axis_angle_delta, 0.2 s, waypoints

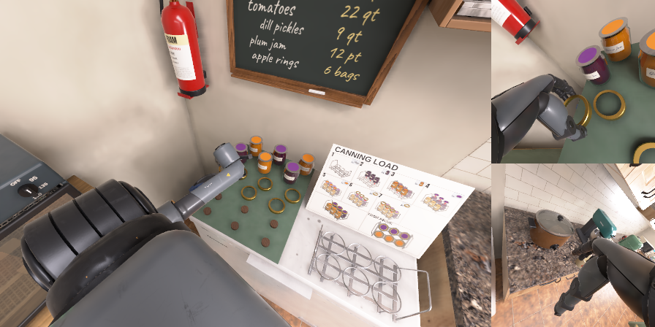R 428 -499 443, 2 -1 -100, 82 -57 2, 96, tips 17 -13 122, 29 106 123, 6 107 125, -18 107 121. L 478 476 80, -1 0 -100, -52 -85 0, 66, tips 17 -7 123, 27 -89 124, 6 -89 125, -13 -41 58. Base. Camera 109 51 740, 51 43 -75, 65 -76 0

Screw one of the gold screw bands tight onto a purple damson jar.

right position: 0.1 0.0 -0.1; rotation: 0.59 0.81 0.04 0.1
left position: 3.7 0.6 4.0; rotation: 0.02 0.02 1.00 17.5; gripper: 5.1; thumb: 0.1 -1.6 -0.1; index: -0.1 0.7 0.0; middle: 0.0 0.9 -0.1; ring: 0.0 -0.1 -0.2
base: 0.0 0.0 0.0
